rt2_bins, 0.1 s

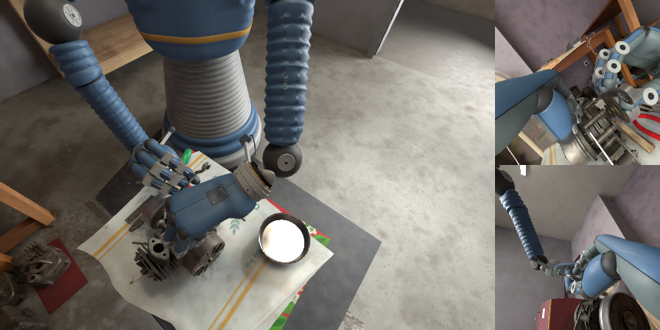R 689 -11 184, 64 77 -4, 35 -24 90, 21, tips 27 51 198, 37 99 200, 8 98 199, -22 99 194. L 831 -26 141, 18 -41 -90, -37 82 -45, 0, tips 37 -70 129, 32 -74 197, 10 -70 120, -18 -65 106. Camera 1040 111 722, -57 6 -82, 9 100 1

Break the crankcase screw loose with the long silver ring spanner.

0 128 128 128 128 128 128 220 128 128 128 128 128 128 128 128 128 128 128 128 128 128 127 128 128 128 255 128 128 128 129 129 127 128 128 128 128 128 128
